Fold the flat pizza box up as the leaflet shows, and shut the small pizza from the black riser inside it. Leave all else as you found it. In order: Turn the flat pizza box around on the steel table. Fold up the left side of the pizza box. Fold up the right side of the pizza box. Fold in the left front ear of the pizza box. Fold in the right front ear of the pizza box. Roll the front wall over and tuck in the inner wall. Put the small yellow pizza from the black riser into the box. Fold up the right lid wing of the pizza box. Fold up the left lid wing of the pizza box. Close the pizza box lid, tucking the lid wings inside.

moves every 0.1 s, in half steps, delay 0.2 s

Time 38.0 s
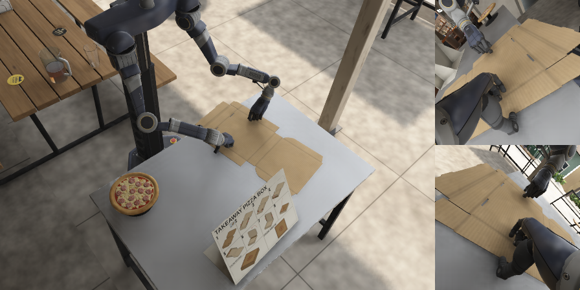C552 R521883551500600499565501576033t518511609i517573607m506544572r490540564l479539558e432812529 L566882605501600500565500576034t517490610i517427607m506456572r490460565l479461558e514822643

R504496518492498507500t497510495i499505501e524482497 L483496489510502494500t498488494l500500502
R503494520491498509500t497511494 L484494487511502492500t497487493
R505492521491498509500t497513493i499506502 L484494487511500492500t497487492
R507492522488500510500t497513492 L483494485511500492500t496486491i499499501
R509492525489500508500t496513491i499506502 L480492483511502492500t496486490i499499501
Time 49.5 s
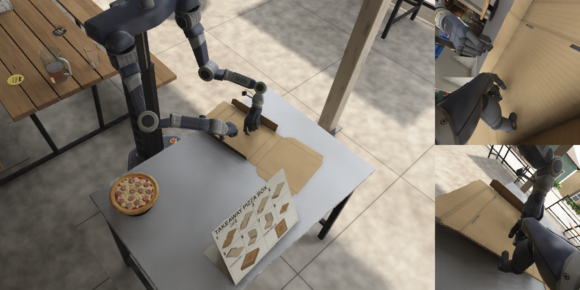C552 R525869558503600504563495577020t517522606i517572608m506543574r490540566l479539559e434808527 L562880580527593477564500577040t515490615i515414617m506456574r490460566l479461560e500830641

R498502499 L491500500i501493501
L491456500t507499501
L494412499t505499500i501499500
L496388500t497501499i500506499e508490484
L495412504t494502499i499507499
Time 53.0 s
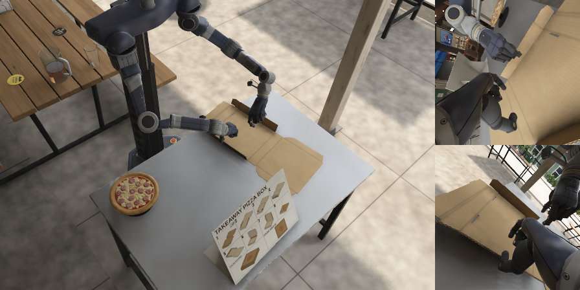C552 R526869557503600504563495577020t517522606i517572608m506543574r490540566l479539559e434808526 L566857574528593475566500575040t515491615i515415616m506456574r490460566l479461560e529812667

L498508512e506494505
L497504505
hold
hold
hold
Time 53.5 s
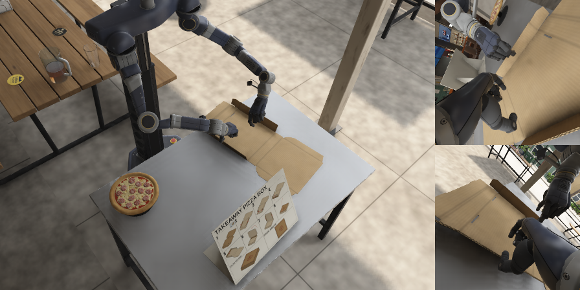C552 R526869557503600504563495577020t517522606i517572608m506543574r490540566l479539559e434808526 L566860578526594477565500576040t515491615i515415616m506456574r490460566l479461560e530809671

hold
R496498507t500499500i500501499 L497502501
R484488539495500504500t499497500i499503499e501490494 L497520501
R471478573492500507500t499496500i499504499 L497542501
R466472588489502508500t499495500i499504500 L496552503
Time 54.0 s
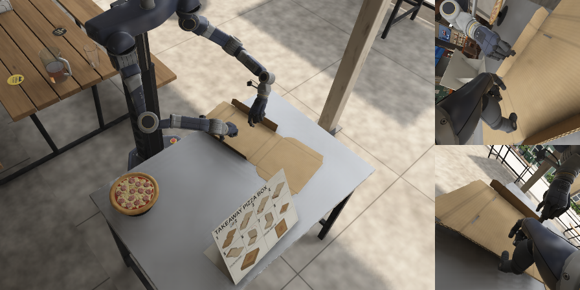C552 R525869559503600503564496577021t517522606i517572608m506543574r490540566l479539559e434808526 L566861578526594477565500576040t515491615i515415616m506456574r490460566l479461560e530810671

R464474592489502508500t500496501i500504500 L496550503501498498500
R465474590489502508500t499496502i499504502 L496550500
R470476588489502508500t499496502i499504503e538480509 L496548498
R495482583493500505500t499496504i499504505e557480520 L497532501500500500500
R523490577497500505500t500496505i500504506e567486537 L497514501
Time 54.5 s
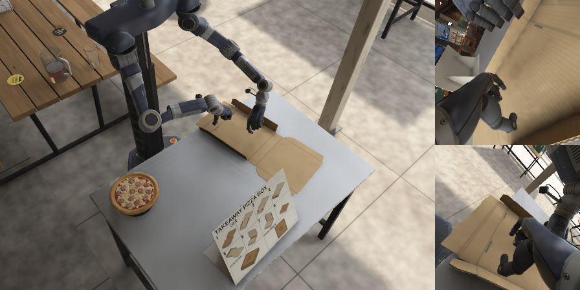C552 R516862582495600493564508576030t516516607i516578608m506543574r490540566l479539559e436805525 L566875578526594478564500577040t515491615i515415616m506456574r490460566l479461560e527814668

R536494575498500504500t500497505i500503505e568488547 L499508502
R538492574497500501500t500497505i500503505e565486552 L499506502
R536492575497500501500t500497506i500503505e561486556 L497506501
R536492575t500497504e557484559 L496506500
R537492573499500502500t500496506i500503505 L496506500
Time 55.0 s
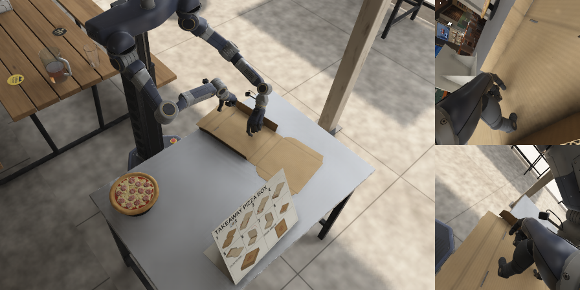C552 R524860603491599489564514576039t515510615i515585617m506543574r490540566l479539559e454800535 L566880578526594478564500577040t515491615i515415616m506456574r490460566l479461560e526815666

R536498570t500498503 L496510500
R536516561t500494505i500506505
R533538549t498495504
R518556525 Lt501500501i501501501
R499564502499502497500t501498501
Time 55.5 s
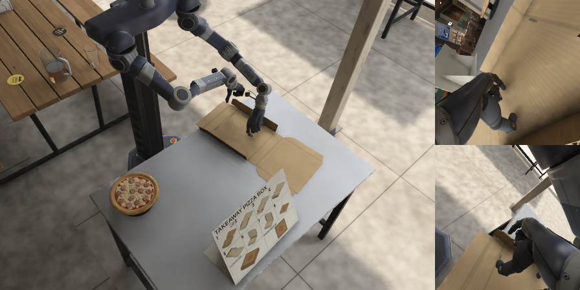C552 R534861622489599488563516576049t515504622i515592624m506543574r490540566l479539559e467797553 L566880578527594478564500577040t514491615i514415616m506456574r490460566l479461560e526815666

R468544479499504497500e479520476
R443516466501506498500t501499500 Li502501501
R443502453504514497500
R457504444505522496500 Lt501500501
R481504441509526491500 L497510501
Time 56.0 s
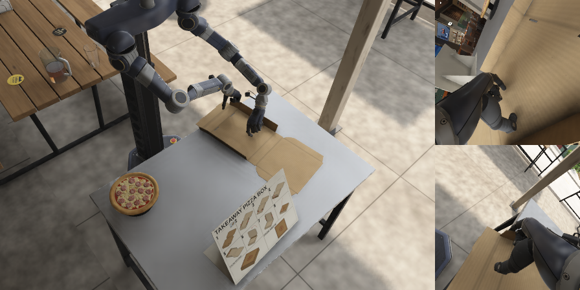C552 R528872620490599489567515573053t515500624i515594625m506543574r490540566l479539559e464802554 L566880578527594478564500577040t515491615i515416616m506456574r490460566l479461560e526815666

R503506443511526488500
R525506448511520488500e465514473 Li501500500
R542508459511512488500e484504487
R550506474508506488500i499499501e504500502
R548504489505502491500
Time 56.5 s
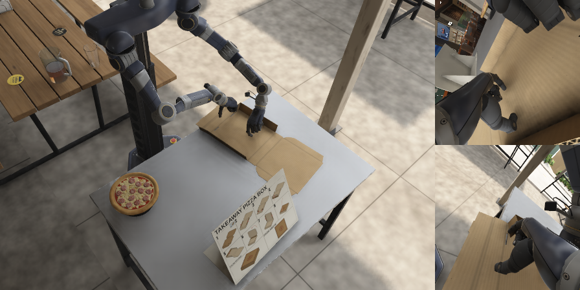C552 R528873605499600499581502558053t515500624i515593625m506543574r490540566l479539559e450809540 L566880578527594478564500577040t515491615i515416616m506456574r490460566l479461560e526815666

R538500501503500495500
R522496505
R497480501500500500500i500501499 Lt501499501
R476462494496500503500i500502499
R462446496495500504500
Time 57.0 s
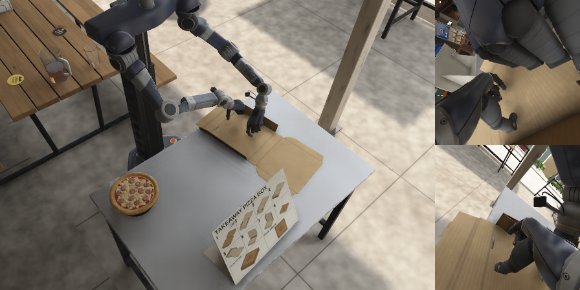C552 R538874604504600503582496557053t515500624i515592626m506543574r490540566l479539559e453808543 L566880578527594478564500577040t515491615i515416616m506456574r490460566l479461560e526815666

R456440498496500507500e492480469
R446456479e474488459 Lt500499501
R437480456e446502452
R432492444e430510452
R431494442e426506455
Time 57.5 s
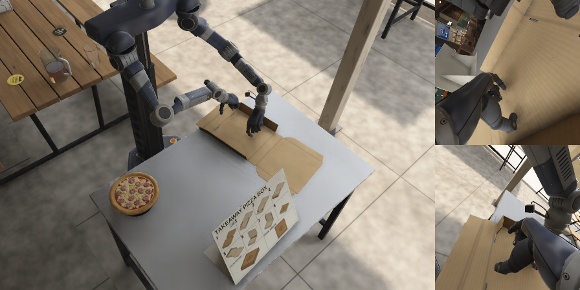C552 R527861600500600500582500557053t515500624i515593625m506543574r490540566l479539559e449805534 L566880578527594478564500577040t515491615i515416616m506456574r490460566l479461560e526815666

R431494442
R431498442 Lt500499500
R429516441 Li500500501
R431540442e414504478
R458562465e448508496
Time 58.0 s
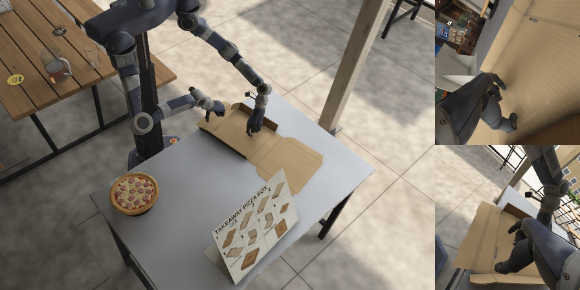C552 R508860584501600500582499557053t515500624i515593625m506543574r490540566l479539559e427807523 L566880578527594478564500577040t515491615i515416616m506456574r490460566l479461560e526815666

R489570494
R510548532 Li501500501
R522516558
R538500558
R548500543
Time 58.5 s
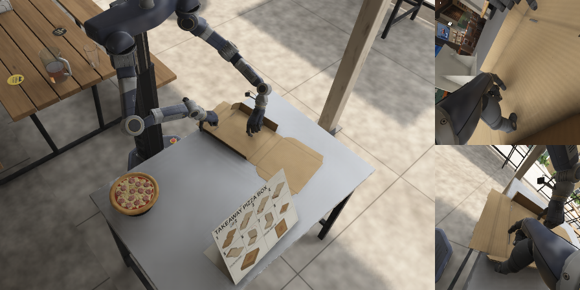C552 R502874583500600500582500557054t514500624i515593625m506543574r490540566l479539559e417811523 L566880578527594478564500577039t515491615i515416616m506456574r490460566l479461560e526815666

R531500523t501502500
R510500507
hold
R498498499 Lt501500501
Rt500501500
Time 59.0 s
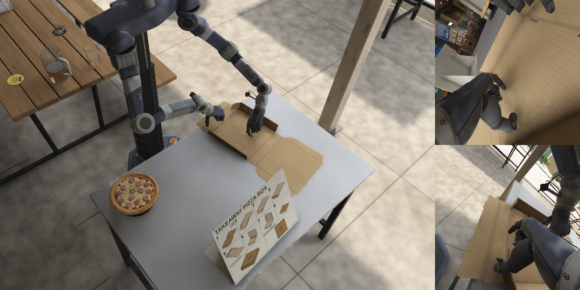C552 R510874590500600500582500557054t515500624i515593625m506543574r490540566l479539559e427814529 L566880578526594478564500577039t515490615i515416617m506456574r490460566l479461560e526815666

hold
R514502498497500501500 Li501499500
R543504495495500504500
R559504486496500507500t499501501
R559502470496500507500e559468504
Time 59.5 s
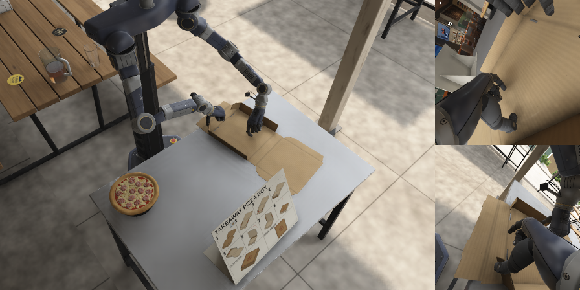C552 R512874590499600499582501557053t516500624i515593625m506543574r490540566l479539559e428814529 L566880578527594478564500577040t515491616i515416617m506456574r490460566l479461560e526815666

R544500458495500506500 Lt501500500
R527500453495500506500
R510502455495500504500t498500500
R501502464
R497490485501500498500t498499499
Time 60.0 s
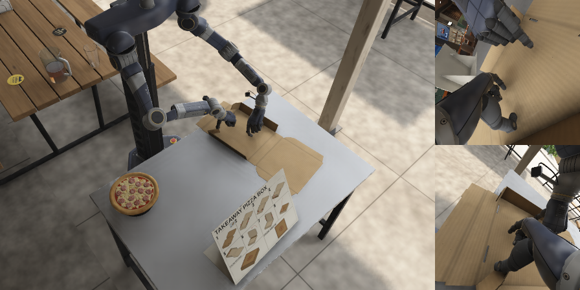C552 R524875580492600494582510557052t516501625i515593625m506543574r490540566l479539559e441807530 L566880578527594478564500577039t515490615i515415616m506456574r490460566l479461560e526815666

R498472512505500496500
R497452532506500492500
R489436539508500488500e487494486
R486446531507500490500t500499500e487494486
R491474513503500495500t501500500 Li500500501
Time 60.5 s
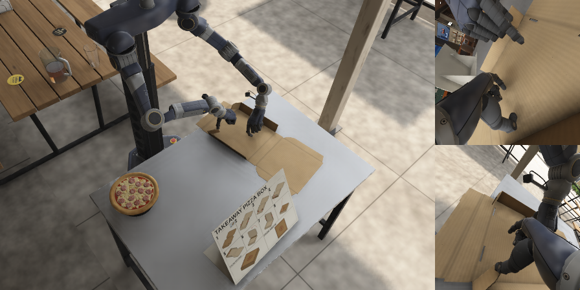C552 R524867582496600497582505557053t514501624i515593625m506543574r490540566l479539559e439806528 L566880578527594478564500577039t515490615i515415616m506456574r490460566l479461560e526815666

Rt501500500
R500500500
Lt501501501
hold
hold
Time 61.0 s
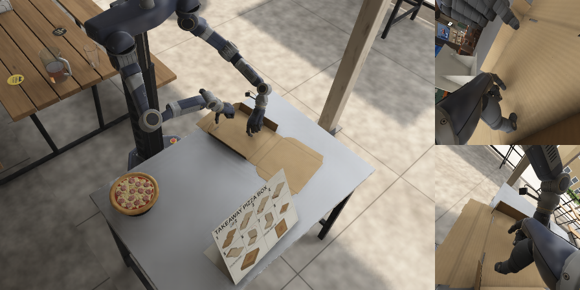C552 R523862584500600499582500557053t515501624i515593625m506543574r490540566l479539559e437806526 L566880578527594478564500577039t515491615i515416616m506456574r490460566l479461560e526815666

R478496516501510498500t500501500i500499500 L497504501
R459494531501522498500 L497496501
R451492538501526498500t500506501i500494501m500500499r500500499 L497490501
R453490539502526496500t500502500i500497500m499500500r500500501 L497484501
R452490540502526496500t500507500i501494500m500500499r500500499 L496482503t500499500
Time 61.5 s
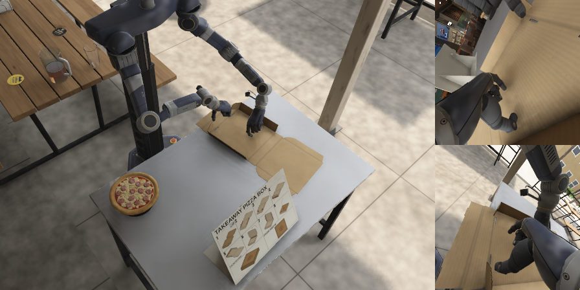C552 R517861589501600500588499548052t515501624i515593625m506543574r490540566l479539559e434809527 L566880578526594478564500577040t516491616i515416617m506456574r490460566l479461560e526815666

R454494537501526498500t500499499i500500498m500500501r500500501 L497482501t499499499i500500499
R468506531499530497500t500501497i500500497 L494488495e508492497
R485518524499534497500t500505499i500496500m500500499r500500499 L489496487e508492493
R491524522501534498500t500499499i500500497m501500500r500500499e492534546 L486500484
R492524520499534497500t500502494i500496492m501500500r499500500 L483500485
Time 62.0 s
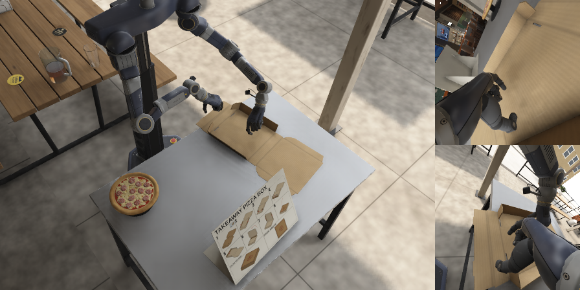C552 R507861598504600501597496523045t515506623i515588623m506543575r490540566l479539559e425820535 L565876577526594478564500577039t515490615i515416616m506456574r490460566l479461560e527814667

R491524522498534499500t500501493i500499492m500500501r500500501 L483498485
R491524522498534499500t500502493i500497492 L485498485
R491526522499534497500t500505495i500498499 L485500485
R491524522499534497500t500509499i501491499m500500497r500500498l500500498 L483500485
R491524522499534497500t500502497i501497495m500500499r500500499l501500500 L485498485
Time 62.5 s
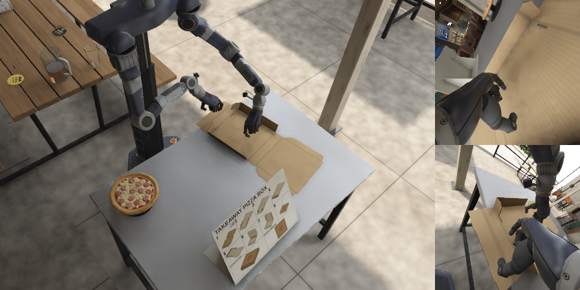C552 R506868604505600499599495490038t515510616i515583615m506543574r490540566l479539560e423829549 L562876573526594478564500577039t515490615i515416616m506456574r490460566l479461560e527814666

R492526520499532497500t500501498i500500499l501500500 L487500486
R494528512500520496500t500506498i500496499m500500499r500500499l500500499 L489506490
R495532504500508496500t500502494i500498496m500500501r500500501l500500501 L495512497
R496534498498502495500t501501494i501499494e491502500 L497512501
R496530498t501499495i500501496 L497512501
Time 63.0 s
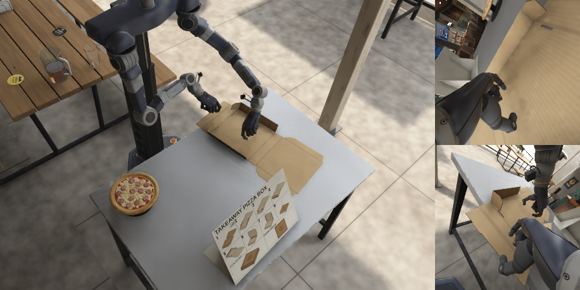C552 R504875609507600497594492465028t515517613i516577613m506544573r490540565l479539558e424833560 L559877570526594478564500577039t515490615i515416616m506456574r490460566l479461560e526815664

R496518500t501503497i501497498l500500499
Rt500500499i500499500l500500499
Ri500501500l501500500
Rl500500501
hold
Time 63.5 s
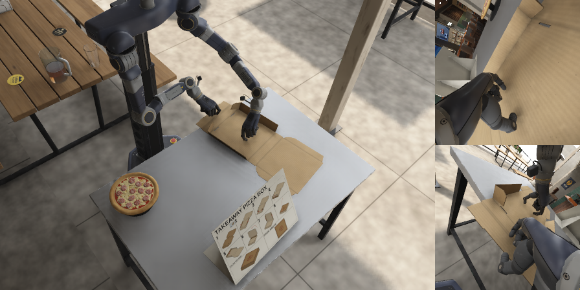C552 R504881609509600496593490465025t516518606i517575607m506543574r490540566l479539559e422833560 L559880570526594478564500577039t515490615i515416616m506456574r490460566l479461560e526816663

hold
hold
R497498501
hold
hold
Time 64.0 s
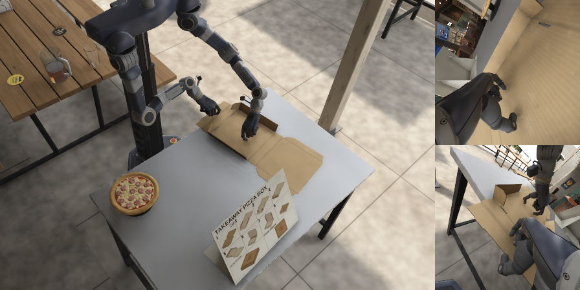C552 R504881609509600496593490465028t516517606i516577608m506543574r490540566l478539560e422833560 L559880570526594478564500577039t515490615i515416616m506456574r490460566l479461560e526816663

hold
R499512497499500497500 L496512498
R503522495498498495500 L496522498
R507516490
R512506486 L497518501502500501500t501500501i500500501
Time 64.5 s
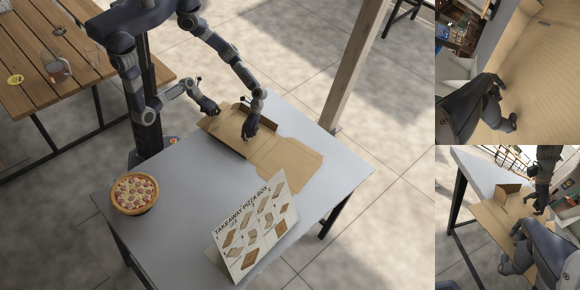C552 R504882609510599496593489465028t516517606i516577608m506543574r490540566l478539560e422833560 L559880570527594478564500577039t514491615i515416616m506456574r490460566l479461560e526816662

R515502485
R513500489 Lt502500501
R510494489501502503500 Lt503500501i501500502
R507488490t499502500
R506484492500500504500t499502499
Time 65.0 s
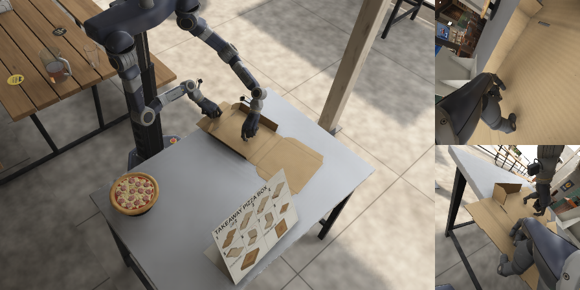C552 R507883606511599496593488466029t517516607i516576607m506543574r490540566l478539560e422833559 L559880570527594478564500577039t513491615i514416615m506456574r490460566l479461560e526816662

R505484494502500505500t498503499 Lt504500502i502499502
R508480493
R509476491501500503500t497504498
R511472488502500505500 Lt504500501
R514470487502500505500e523490487 Lt505500501i502498501
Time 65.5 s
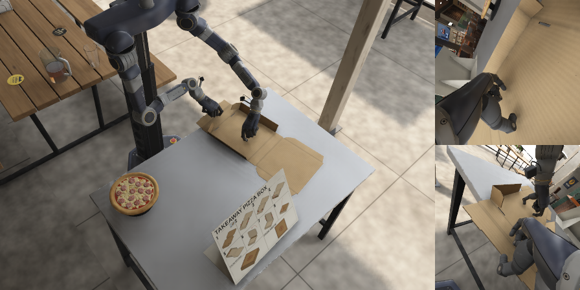C552 R507879606507600497594492466030t517515608i516577608m506543574r490540566l478539560e424833559 L559880569527594478564500577039t514491615i515417617m506456574r490460566l479461560e526816662

R516470486502500505500t497504498
R518472482501502507500
R522470480503502508500t497504497 Li502498501
R524470479503500508500t497504497
R527470474503500508500 Lt505500501
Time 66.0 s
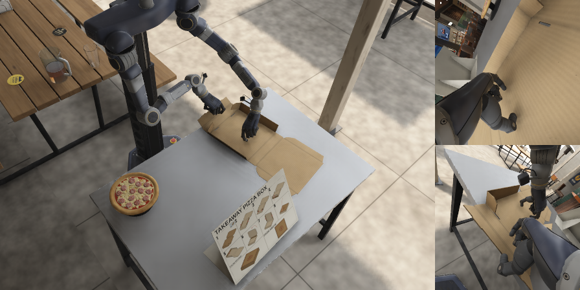C552 R509872604501600499594499466029t517516607i516577608m506543574r490540566l478539560e429830557 L559880569527594478564500577039t514491616i515416617m506456574r490460566l479461560e526816662

R534472470503500508500t497504498 Li501497501
R538474466501500507500
R539476464502500505500
R539480464502500505500
R540484462503500508500t499501499e533474483 Lt505501500
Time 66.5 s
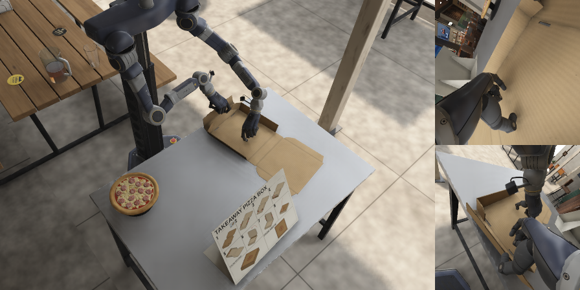C552 R516864598494600502594506466026t515519606i516577608m506543574r490540566l478539560e437826554 L559880569527594478564500577039t514490616i515416616m506456574r490460566l479461560e526816662

R542488463503500508500t499500500e533472483 Lt506501500
R538492466503500508500t500499500
R524494479t500498500
R509496491502500501500
Rt500499500
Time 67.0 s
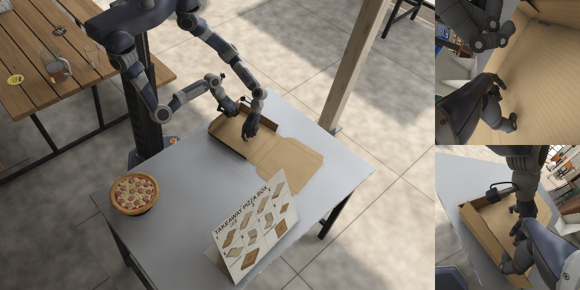C552 R526860589487599504593514466026t515519606i516577608m506543574r490540566l478539560e445820550 L559880569526594478564500577039t515490615i515416616m506456574r490460566l479461560e526816662

Rt500499500 Lt505501501
R494498503499500497500t500498500i500501500
R470488523496500491500t500498500
R446478539495498484500t500496501i500502501 L494518503t506504504i501494506
R443476527497486485500 L495502506t506503505i501493507
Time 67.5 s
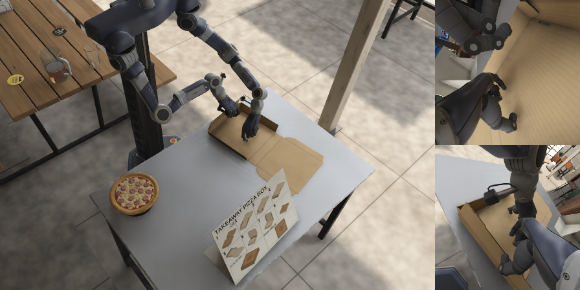C552 R526860590488599504593512466028t516517606i516577608m506543574r490540566l478539560e445819550 L559880569526594478564500577039t515490615i516416616m506456574r490460566l479461560e526816662

R454478506498472490500t499497503i499503503e452514480 L498484508t506502504i501491507
R461478493499466493500i499502502e451508472 L501472507t503503506i501491506
R459478492498466495500t500498504i499503504 L503458506t498502505
R455478495499466493500 L500454509t497505504i499499501e514484516
R457478496499466493500t500497504i500502504 L500456513t497505501i499499499
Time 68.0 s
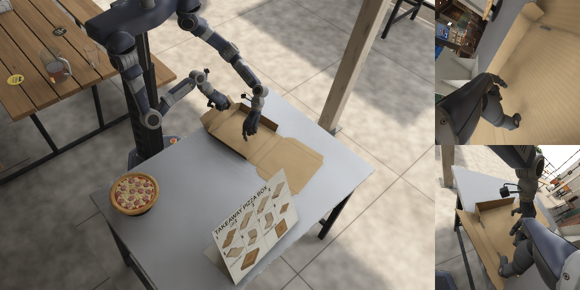C552 R514853594499600500599501485034t515513609i515581610m506543574r490540566l478539560e433825547 L560875571526594478564500577048t521494622i516406625m506456574r490460566l479461560e526815664

R462486496500468496500 L510468521502500501500t499507500
R468494497500470496500t500497504i500502504 L522486527504500500500t497506500i499497500
R471498496502470496500 L529494531504500500500t498505500i500497500
R471498496501468498500t500498503i500503504e466486469 L527494534506500501500t498503500
R469498495501468498500t500500502e469482464 L527492534506500501500t499504500i500496500
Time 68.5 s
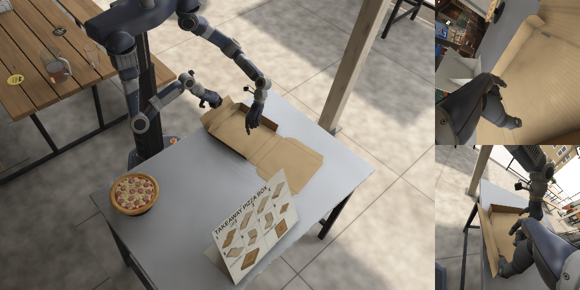C552 R504849593505600501599495516039t515509615i515584616m506543574r490540566l478539560e419827543 L563868576526594480564498577058t516503624i515403625m506456574r490460566l479461560e529812668

R468498497502470496500t500499503i500503504e471480465 L525492533504500500500t499504500i500496500
R468498497502470496500t500499503e471478465 L525492533504500500500t500504499i500496499
R469498495502470496500t500498504i500502504 L527492534506500501500t500503499i500497499
R469498495501470498500t501497504 L527492534506500501500t500504499i500496499
R472498497501470498500 L525494531504500500500
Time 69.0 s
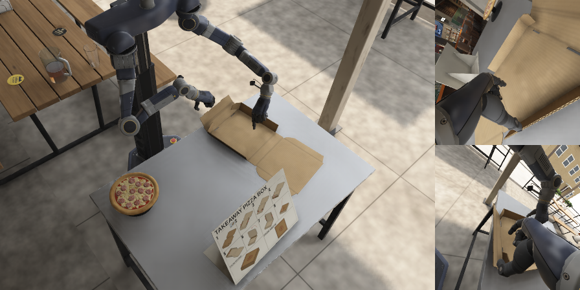C552 R496849592508600504589491544044t515507619i515588621m506543574r490540566l478539560e410822534 L571866585526595485564495576065t515508624i515400625m506456574r490460566l479461560e531809671

R483498498503482499500t500498502 L513496518503500499500i500496499
L503498508
R497500501500500500500
hold
hold
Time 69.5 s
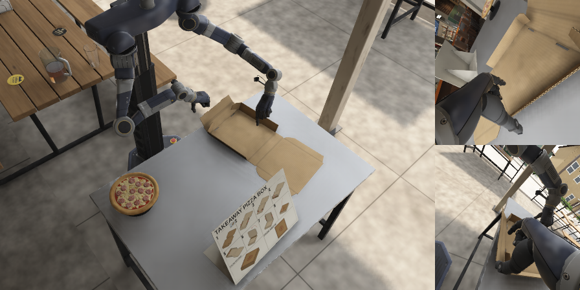C552 R492849591508599506581490558047t515504623i515589624m506543574r490540566l478539560e406817528 L576865591525596488564493576071t515512623i515395624m506456574r490460566l479461560e532807672

hold
hold
R497500501
R496500503
hold
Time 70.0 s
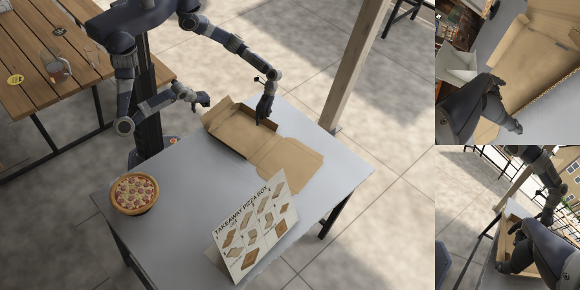C552 R492849591508599506581490558047t515504623i515589624m506543574r490540566l478539560e406817528 L576865591525596488564493576071t515512623i515396624m506456574r490460566l479461560e532807672

hold
hold
Ri500501501
Rt500496501i500505502
Rt500491501i500510501
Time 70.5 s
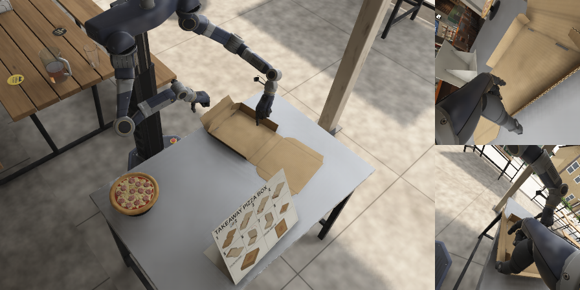C552 R492849591508599506581490558047t515504623i515589624m506543574r490540566l478539560e406817528 L576865591525596488564493576071t515512623i515396624m506456574r490460566l479461560e532807672

Rt500487500i500510500
Rt500488499i500511499
hold
hold
hold
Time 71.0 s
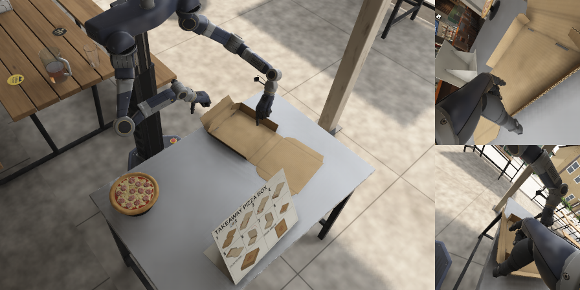C552 R492849591508599506581490558069t515490624i515604624m506543574r490540566l478539560e406817528 L576865591525596488564493576071t515512623i515396624m506456574r490460566l479461560e532807672

hold
R486528502501488489500 L498520499
R473556504503476481500 L498542499
R466566505503472477500 L496550498e498508483
R469562504503474477500 L495546497501500498500
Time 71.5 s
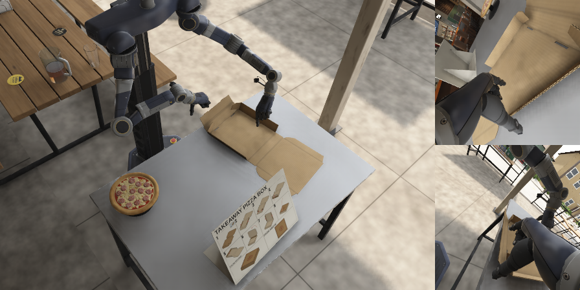C552 R490853592513599507577486563071t515488623i515604624m506543574r490540566l478539560e403817528 L576868591525596488564493576071t515512623i515396624m506456574r490460566l479461560e532807671

R482538500503484486500 L487524486508500493500
R494518499500494496500 L478506477513500489500
R501534498496492498500 L484510483509500491500
R507556495492488498500 L491524495504496497500
R516540486496488495500 L491520504500484500500t501500500
